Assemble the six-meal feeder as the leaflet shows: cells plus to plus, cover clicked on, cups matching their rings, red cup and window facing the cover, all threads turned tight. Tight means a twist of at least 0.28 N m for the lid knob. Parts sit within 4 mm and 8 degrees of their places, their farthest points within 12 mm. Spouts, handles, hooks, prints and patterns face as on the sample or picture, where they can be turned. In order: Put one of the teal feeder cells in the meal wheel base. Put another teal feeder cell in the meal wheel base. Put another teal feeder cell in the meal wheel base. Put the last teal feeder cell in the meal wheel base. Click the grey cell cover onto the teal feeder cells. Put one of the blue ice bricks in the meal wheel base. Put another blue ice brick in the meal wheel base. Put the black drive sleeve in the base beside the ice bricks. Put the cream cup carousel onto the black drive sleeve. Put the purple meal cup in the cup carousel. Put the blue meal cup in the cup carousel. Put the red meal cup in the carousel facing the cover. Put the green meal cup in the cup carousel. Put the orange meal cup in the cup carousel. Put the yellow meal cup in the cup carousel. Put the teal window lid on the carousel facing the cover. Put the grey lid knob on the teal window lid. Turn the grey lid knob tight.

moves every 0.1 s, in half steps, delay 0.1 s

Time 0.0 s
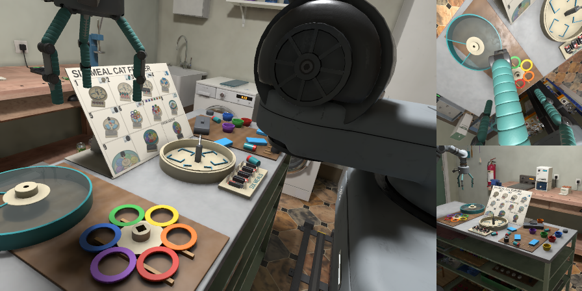C523 R448529369500600500543500590128e494437336

hold
B500497500
B500490500
B500480500
B500470500
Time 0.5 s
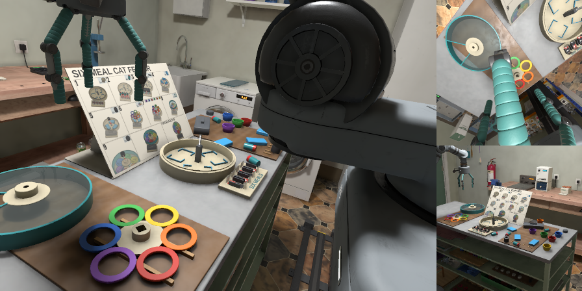C523 R449529371501600500543500590128e495437337

B499461500
B499453500
B500447501
B499441501
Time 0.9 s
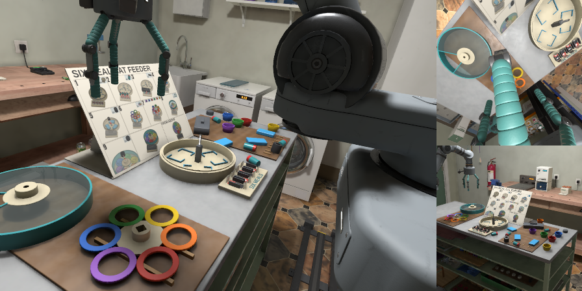C523 R457529387500600500543500590128e502437352

B499437500
B500434500
B499433501
B499433501
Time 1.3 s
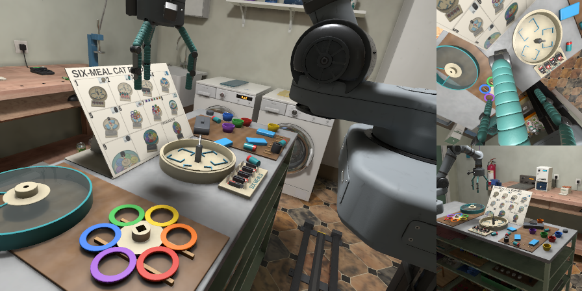C523 R469529413500600500543500590128e513437377

B499435500
B499438500
B499442500
B499449500
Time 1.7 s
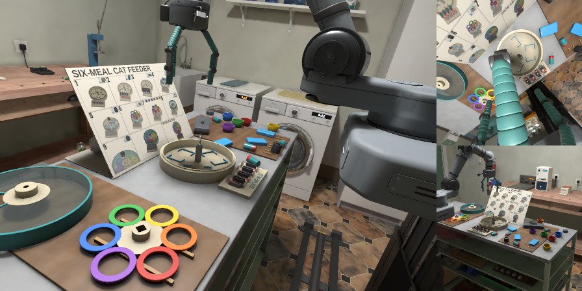C523 R482529439500600500543500590128e526437403

B500456501
B500464501
B499473500
B499483500
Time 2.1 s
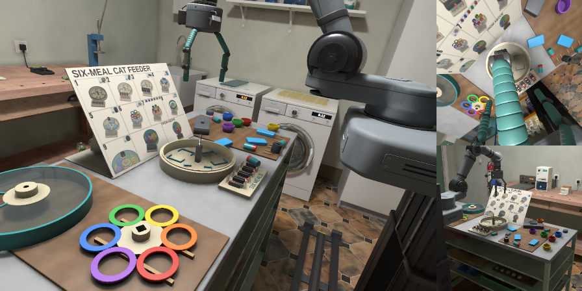C523 R489529455500600499542500591128e534437421

B500492500
hold
hold
hold
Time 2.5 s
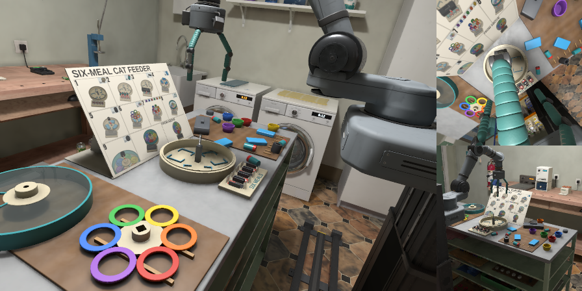C523 R491529458500600500542500591128e537437425

hold
hold
hold
hold
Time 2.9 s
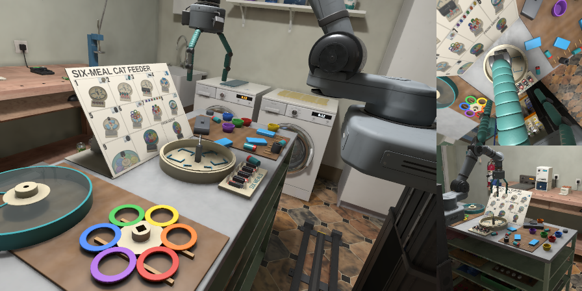C523 R491529458500600500542500591128e537437425

hold
hold
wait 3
R505510524502500501460
R511520553505502503460
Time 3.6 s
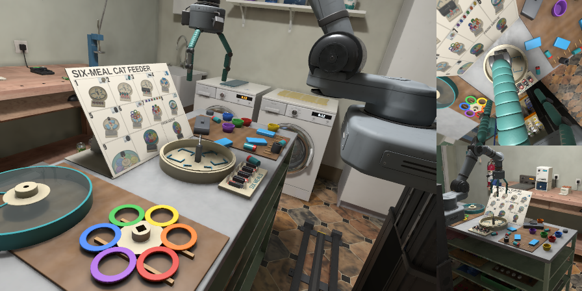C523 R491529458500600500542500591128e537437425

R518532582509504505460
R521538600510504506460
R522542607512504507460
R521540609512504507460
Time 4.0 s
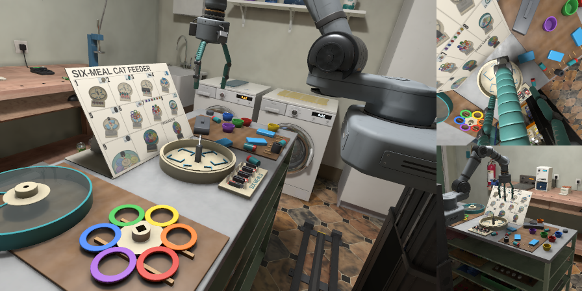C523 R495536477497600506545496589101e537439433

R522540607512504507460
R522542607512504507460
R522542610514504508462
R522540610514504508500
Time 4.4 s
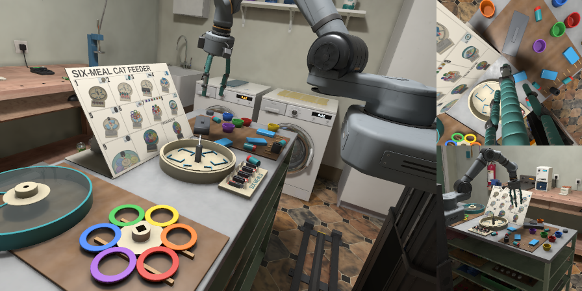C523 R500546500493599515548491587065e538445446

R522540610514504508500
R522540610514504508500
R521540609513504510500
R521540609511504509500
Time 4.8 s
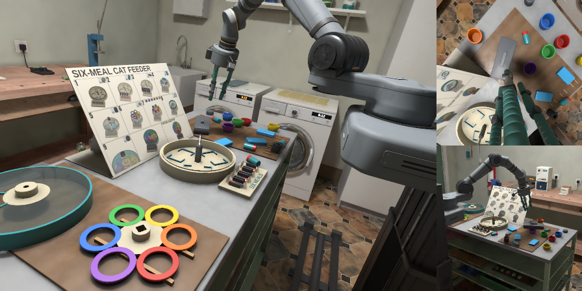C523 R505555524488596524551485585041e540453461

R521542609512502507500
R521542609514502508500
R519542608513504510500
R518546601513504510500
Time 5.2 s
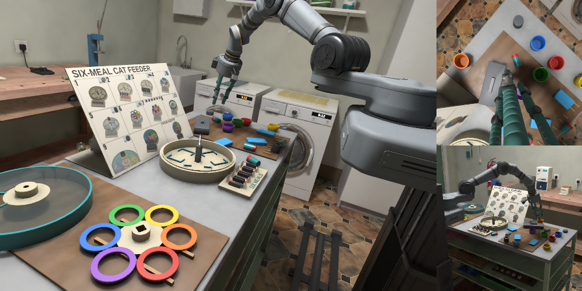C523 R510564547484594532554481582041e544466475

R514550575510502506500
R507548548507502504500
R499536522
R498524508503500502500
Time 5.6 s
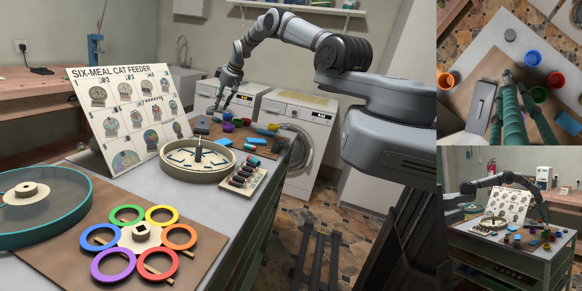C523 R513575562482591537557479580041e548481485

R497512501
hold
hold
hold
hold
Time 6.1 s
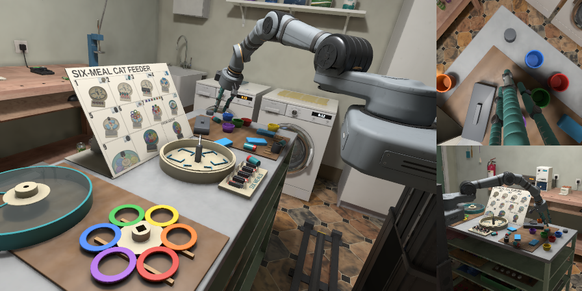C523 R513577562481591538556479580041e548483486

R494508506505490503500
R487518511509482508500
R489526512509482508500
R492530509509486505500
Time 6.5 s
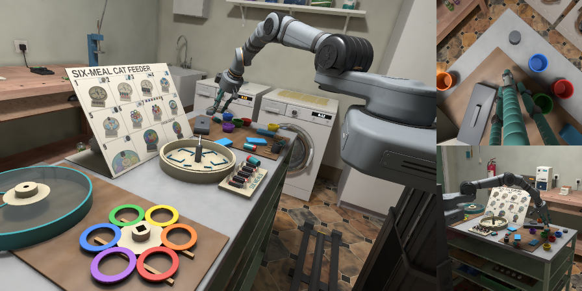C523 R511580563475588540550477583041e549484487

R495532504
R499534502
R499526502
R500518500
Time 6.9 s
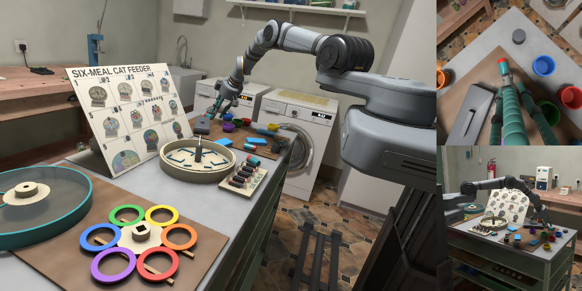C523 R510587564472587541547475585041e551489489

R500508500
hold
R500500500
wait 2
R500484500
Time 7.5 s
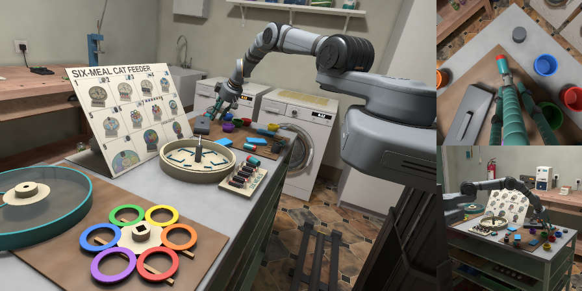C523 R510589564472587541547475585041e551491489

R500468500
R500464500
R500470500
R500478500
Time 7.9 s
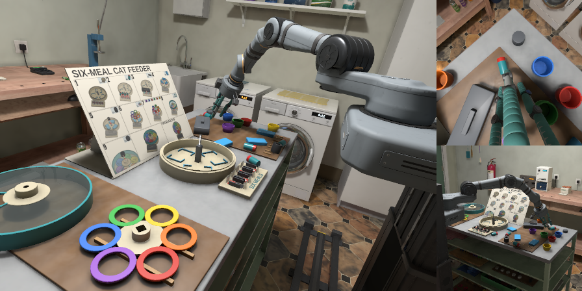C523 R510583564472587541547475585041e551487489

R500486500
hold
hold
hold
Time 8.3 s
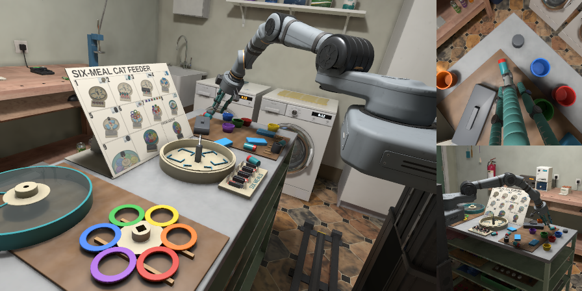C523 R510580564472587541547475585041e551484488

R500484500
R500466500
R501460498
R501464498
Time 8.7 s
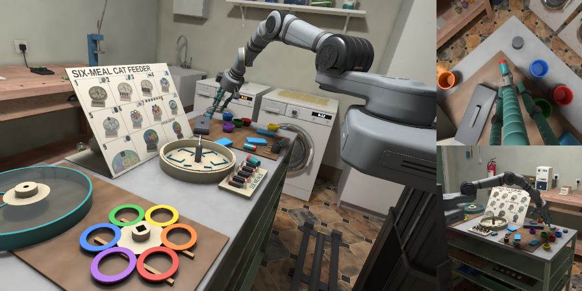C523 R510576564472587541547475585041e551481487

R500474500
R500484500
R500492500
hold
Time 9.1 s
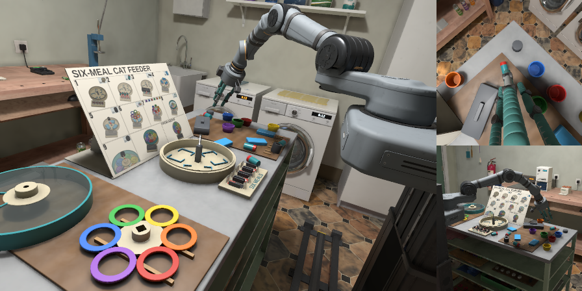C523 R510570564472587541547475585041e552477486

hold
hold
B500493500
B500481500
B500468500
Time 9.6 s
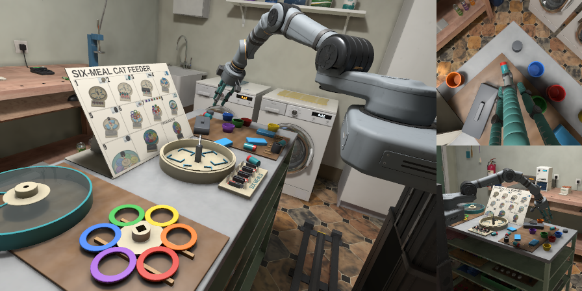C523 R510570565472587541547475585041e552477487

B499456499
B499447499
B499441500
B499439500
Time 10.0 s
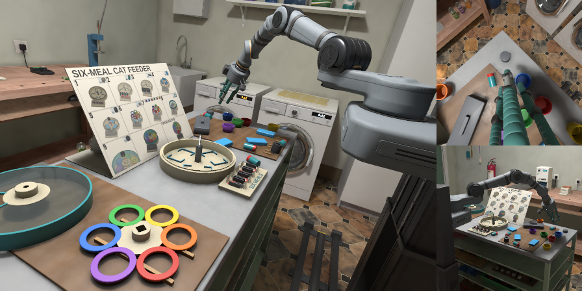C523 R519570581472587541547475585041e560477503

B499440499
B499443499
B500449500
B500459500
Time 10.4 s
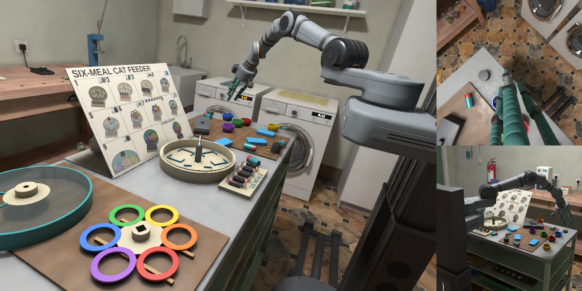C523 R530570606472587541547475585041e571477527

B499470500
B499483500
hold
hold
